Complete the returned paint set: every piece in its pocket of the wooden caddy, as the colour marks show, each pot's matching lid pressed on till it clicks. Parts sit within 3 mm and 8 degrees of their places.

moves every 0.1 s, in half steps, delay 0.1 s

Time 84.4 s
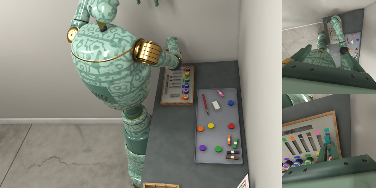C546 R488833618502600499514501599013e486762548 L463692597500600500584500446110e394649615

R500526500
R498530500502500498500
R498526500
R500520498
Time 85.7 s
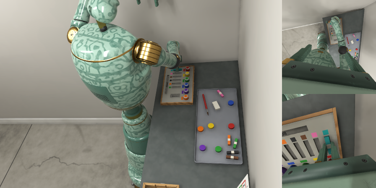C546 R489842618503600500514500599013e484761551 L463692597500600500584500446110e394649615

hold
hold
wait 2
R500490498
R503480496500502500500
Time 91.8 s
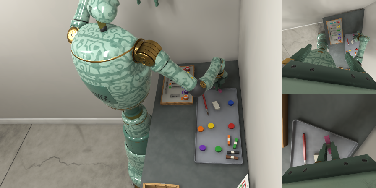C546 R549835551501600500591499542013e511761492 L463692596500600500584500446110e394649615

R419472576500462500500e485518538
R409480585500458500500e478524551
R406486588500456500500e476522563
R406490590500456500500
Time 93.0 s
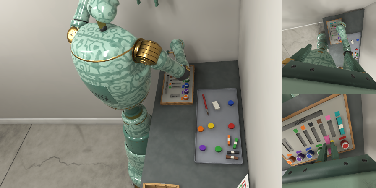C546 R493829604501600499523501597013e495767531 L463692597500600500584500446110e394649615

R468508529502486500500
R483510515
R493510507500498500500
R498508502
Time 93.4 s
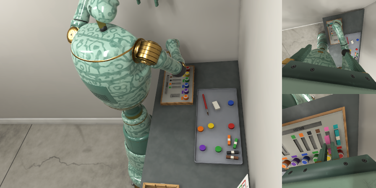C546 R488831610501600500515500599013e490766538 L463692597500600500584500446110e394649615

hold
hold
hold
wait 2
R498516498
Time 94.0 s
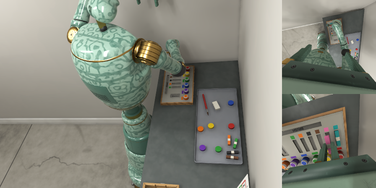C546 R488832610501600499515501599013e490766539 L463692597500600500584500446110e394649615

R498532498502498500500
R498536500
R500530500
R500522500
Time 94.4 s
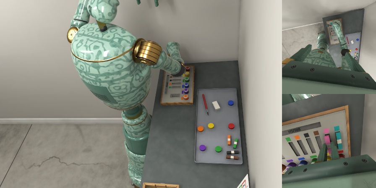C546 R487839610501600500514500599013e489766539 L463692597500600500584500446110e394649615

R498514500
R498508500
R500504500
R500502500
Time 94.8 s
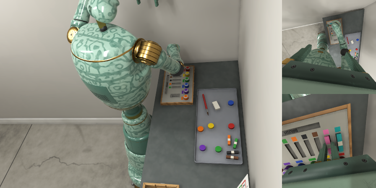C546 R487842610501600500514500599013e488766540 L463692597500600500584500446110e394649615

hold
hold
R500500498500502500510
R500500498500502500508
R500500500500500500500
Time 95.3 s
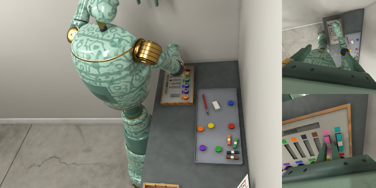C546 R487842610501600500514500599015e488766540 L463692597500600500584500446110e394649615

hold
hold
hold
R500490498
R501480496
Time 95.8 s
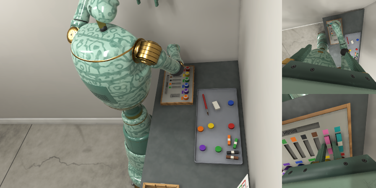C546 R487842610501600500514500599021e488766540 L463692597500600500584500446110e394649615

R506474481500506500500
R515474462500512500505
R526478436500520500500
R534482415498526500500
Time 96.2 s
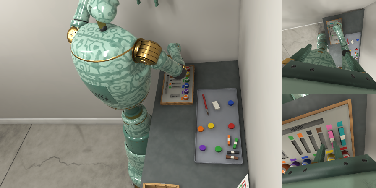C546 R490837604501600500520499598026e491768535 L463692597500600500584500446110e394649615

R542486394498534500500
R547488381498538502500e529510379
R548490373500540502500e526500375
R550492373500540500500e525488377
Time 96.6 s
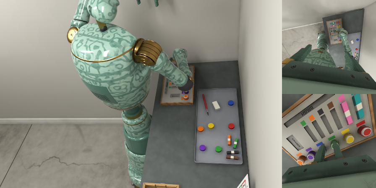C546 R498834582501600500543500590026e497771513 L463692597500600500584500446110e394649615

R550494373498540500500
R548496375498540502500
R550496375498540502500
R549498377498538500500
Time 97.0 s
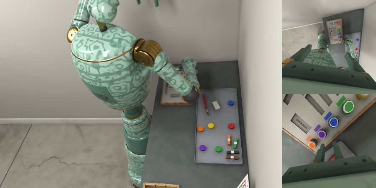C546 R509832556500600500567500574026e503766487 L463692597500600500584500446110e394649615

R550498375498538500500e513440399
R548500375500538500500e508432404
R547500377500538500500e506426414
R549500377498538500500e504426425
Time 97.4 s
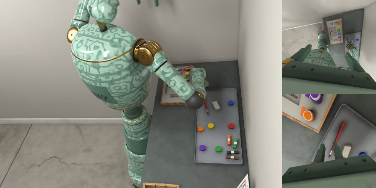C546 R519832530500600500585500553026e506753465 L463691596500600500584500446110e394649615

R549502377498540500500e498430435
R547504377498540500500e491434441
R548504375498538500500e481444450
R548506375498538500500e476458457
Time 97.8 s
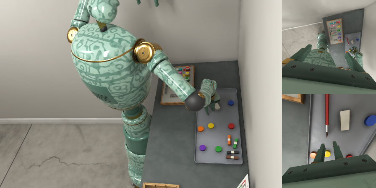C546 R530833504500600500596500526026e506738450 L463691596500600500584500446110e394649615

R548508375500538500500e472470464
R547510379500538500500e473482472
R546510386498536498500
R539514399498532498500
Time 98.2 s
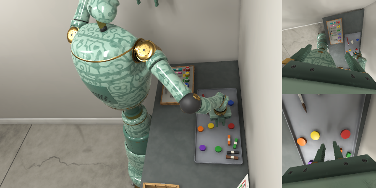C546 R540835478499600501600501499026e500731443 L463692596500600500584500446110e394649615

R529514420498524500500
R522514439498518500500
R516516460498512500500
R508516477500508500500
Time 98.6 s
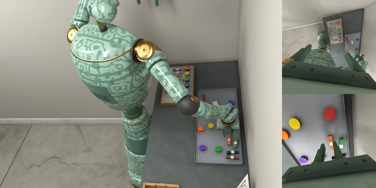C546 R546838463500600500598500482026e498732442 L463691596500600500584500446110e394649615

R503514493
R500510498
R500504500
hold
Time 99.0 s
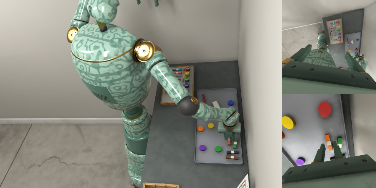C546 R547840461500600500598500480026e497735443 L463691596500600500584500446110e394649615

hold
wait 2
R500510502498498500500
R500518502498496500500
R500520502500496500500
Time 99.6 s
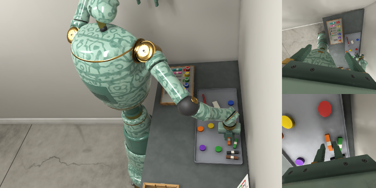C546 R547842461500600499598500481026e498735443 L463692596500600500584500446110e394649615

R500516500
R500510502
R500504500
hold
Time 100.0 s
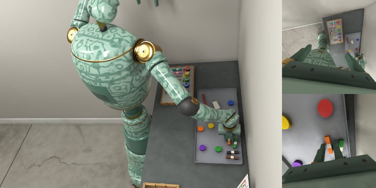C546 R547845461500600500598500482026e498739445 L463692596500600500584500446110e394649615

hold
R498500500500500500482
hold
hold
hold
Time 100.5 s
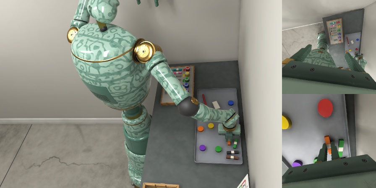C546 R547845461500600500598500482013e498739445 L463692596500600500584500446110e394649615

hold
R500498500500500500495
hold
hold
R500500500
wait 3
R500494500
R500488500
R500480500
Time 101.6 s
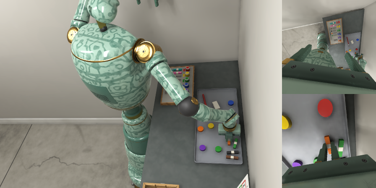C546 R547845461500600500598500482013e498738445 L463692596500600500584500446110e394649615

R497472504
R491462517500494500500
R481454535500486500500e488472479
R469456559500478500500e469496482
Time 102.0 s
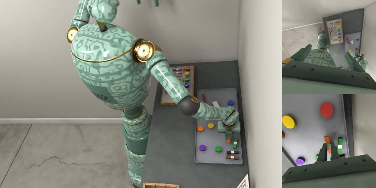C546 R546840462500600500598500482013e498733442 L463692596500600500584500446110e394649615

R459464578500472500500e455524490
R452472595500464500500e467532500
R448478606500460500500e495520507
R442484613502458502500e517514515
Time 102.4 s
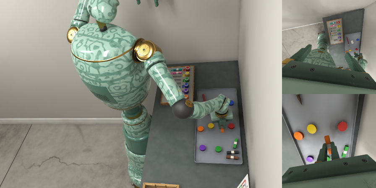C546 R538831477501600499600499504013e491735440 L463692596500600500584500446110e394649615

R442488613502458502500e528516524
R442490613502458502500e533524533
R442492613500458500500e535534541
R443496611500458500500e533544551
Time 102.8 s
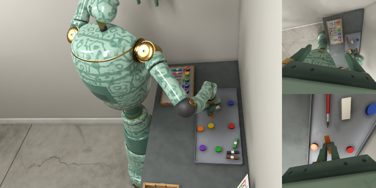C546 R526828501501600499594500534013e496739445 L463691596500600500584500446110e394649615

R443498611502458502500e525554560
R442498613502458502500e516562568
R440500613502458500500e506568578
R440500613500458500500e496570587
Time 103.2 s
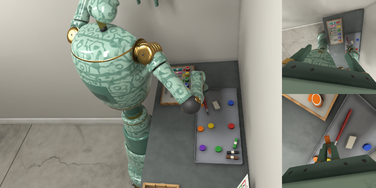C546 R515828524501600499580500561013e501750457 L463692596500600500584500446110e394649615

R440502613500458500500e489568594
R442502613502458500500e486562599
R443504611502458500500e483554601
R443504611502458500500e478546606
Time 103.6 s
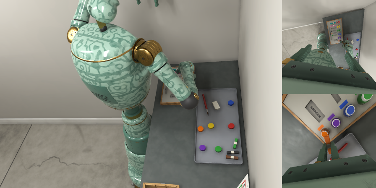C546 R502828548502600499557500582013e499765477 L463692596500600500584500446110e394649615

R443504609502460500500e476536607
R449504600502464500500e477526600
R453504589502466500500
R462504572502472500500
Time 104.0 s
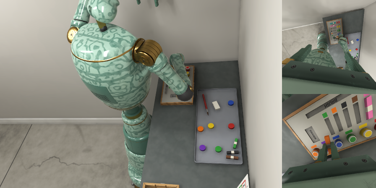C546 R491830571502600499531500595013e495773499 L463692597500600500584500446110e394649615

R472506554502480500500
R482508533500488500500
R488508520500492500500
R494508509
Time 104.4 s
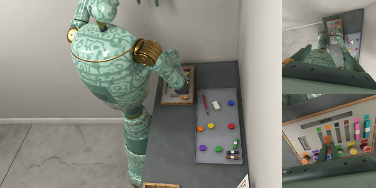C546 R484831583502600499516500599013e492774511 L463692597500600500584500446110e394649615

R500508502
hold
hold
hold
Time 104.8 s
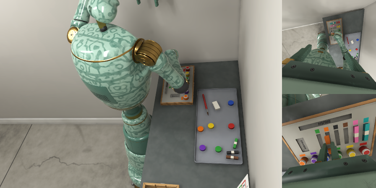C546 R484833585502600500514500599013e491774513 L463692597500600500584500446110e394649615

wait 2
R498516500
R498532500
R498536502
R498528500
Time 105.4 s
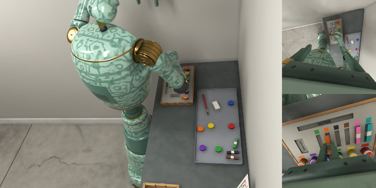C546 R484835584502600499514500599013e491774513 L463692596500600500584500446110e394649615

R498520500
R498514500
R500510500
R500506500
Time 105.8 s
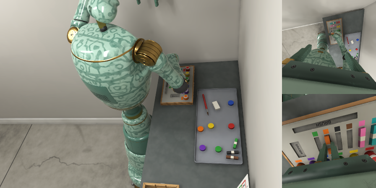C546 R484841585502600499514500599013e490774514 L463692596500600500584500446110e394649615

hold
hold
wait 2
R500498500500502500510
R500498500500502500508
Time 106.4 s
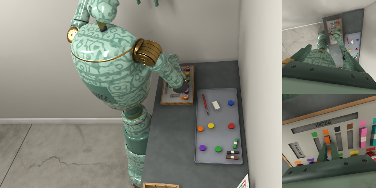C546 R484842585502600500514500599013e490774514 L463692597500600500584500446110e394649615

hold
hold
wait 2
R500490500
R501480496
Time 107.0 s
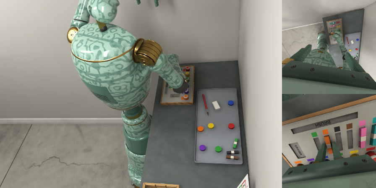C546 R484842585502600499515500599021e490774514 L463692597500600500584500446110e394649615

R513474486500506500500
R526472472500516500521
R543476453498526500500
R556480439498536500500
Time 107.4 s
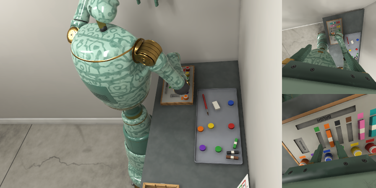C546 R487836581502600500522500597042e492774510 L463692597500600500584500446110e394649615

R569486425500544500500e522488425
R579490415500548500500e524482417
R584494412500550502500e526474417
R584496412500552502500
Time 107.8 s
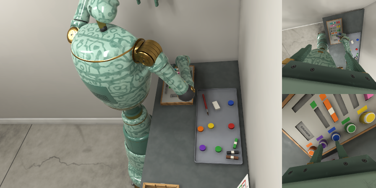C546 R500834567502600499548500588042e497771495 L463692597500600500584500446110e394649615

R584500412500552500500
R581502413500550500500
R584504412498550500500e513466439
R583506414498550500500e508470447
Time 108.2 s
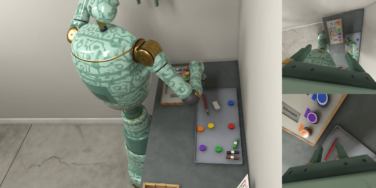C546 R520833546500600500580500560042e502764479 L463692596500600500584500446110e394649615

R574508420500546500500e504474456
R566510429500540500500
R553514443500534500500
R541516457500526498500
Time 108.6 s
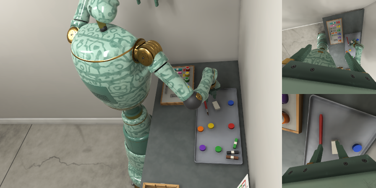C546 R535835530500600500595500532042e503758469 L463691596500600500584500446110e394649615

R526516472500516498500
R514514482498508500500
R505512493
R500510500
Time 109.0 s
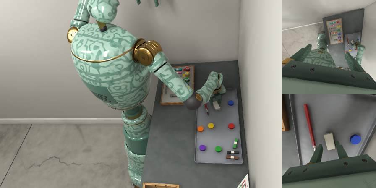C546 R540839525500600500598500521042e503757468 L463692596500600500584500446110e394649615

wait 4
R500500500
hold
hold
hold
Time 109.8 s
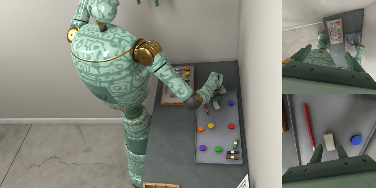C546 R540840525500600500598500521042e503758469 L463692596500600500584500446110e394649615

R502508500500502500500
R504518503
R504522503
R502518500
R500512500
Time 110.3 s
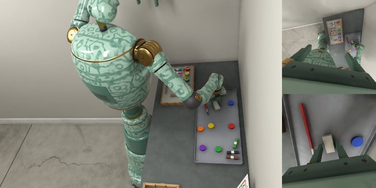C546 R541843525500600500598500521042e503759471 L463692596500600500584500446110e394649615

R500504500
hold
R500498500500500498479
hold
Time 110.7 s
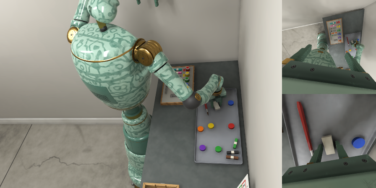C546 R541845525500600500598500521042e502760471 L463692596500600500584500446110e394649615

hold
hold
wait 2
R500494500
R500488500
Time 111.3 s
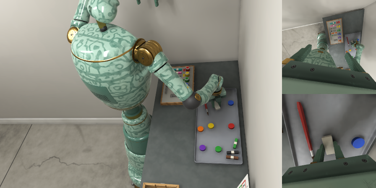C546 R541845525501600500598500521029e502760471 L463692596500600500584500446110e394649615

R500482500
R496474499500502500500
R487458504500510502500
R475448512500522502500e497490481
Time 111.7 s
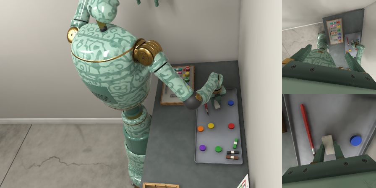C546 R541840525501600500598499519029e503758469 L463692596500600500584500446110e394649615

R459452521500536502500
R444462528500548500500
R433470534500560500500
R426478539502566502500e462530509
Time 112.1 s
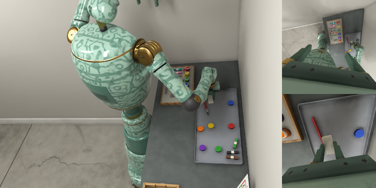C546 R533831529501600500600499496029e501758466 L463692596500600500584500446110e394649615

R423484541502570502500e452538517
R421490540500570500500e447542523
R423494541500570500500e442542528
R421498540500570500500e433544532
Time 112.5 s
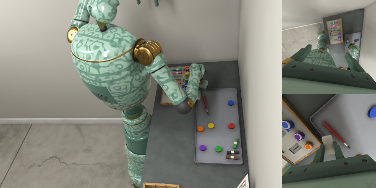C546 R517828538501600501586500449029e492765469 L463692596500600500584500446110e394649615

R421500542500572500500e424542539
R421502540500572500500
R423504541500570500500
R424506539500568500500
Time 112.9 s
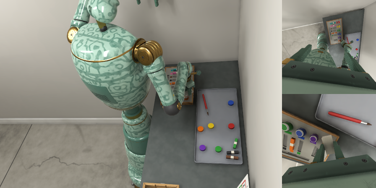C546 R501828546502600501549500413029e476774477 L463691596500600500584500446110e394649615

R428506537500564500500
R437506531500558500500
R450508525500546500500
R462508519500534500500
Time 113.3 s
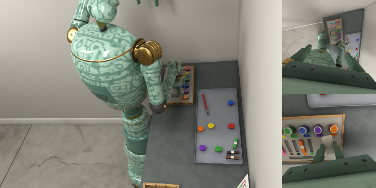C546 R484830554502600501500501400029e458778486 L463692597500600500584500446110e394649615

R475508512500522500500
R485510505500512500500
R493510503500506500500
R498508502
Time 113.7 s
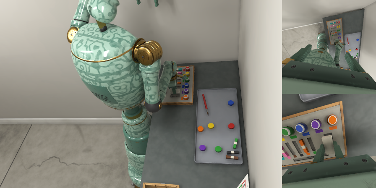C546 R480832557502600500486501401029e451778489 L463692596500600500584500446110e394649615

R500504500
hold
hold
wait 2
R496516499500498500500
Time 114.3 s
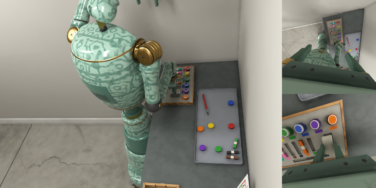C546 R480833557502600500485501401029e451778489 L463692596500600500584500446110e394649615

R492532499e518502491
R494536499e520502493
R498532500e515500497
R498522500e510500500
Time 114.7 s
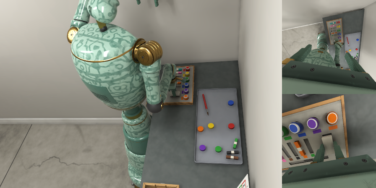C546 R479838557503600500486500401029e453778488 L463692597500600500584500446110e394649615

R500514500
R500508500
R500506500
hold
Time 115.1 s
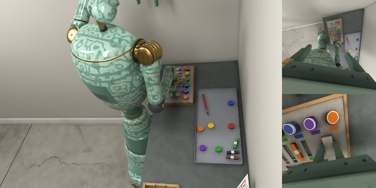C546 R479842557502600500486501401029e455778488 L463692597500600500584500446110e394649615

hold
R500500500500500500510
R500500500500500500508
hold
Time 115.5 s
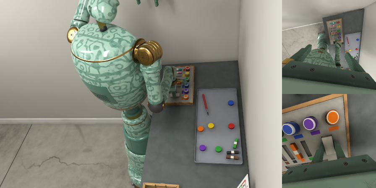C546 R479842557502600500486501401039e455778488 L463692596500600500584500446110e394649615

hold
hold
hold
R498488500
R501478496
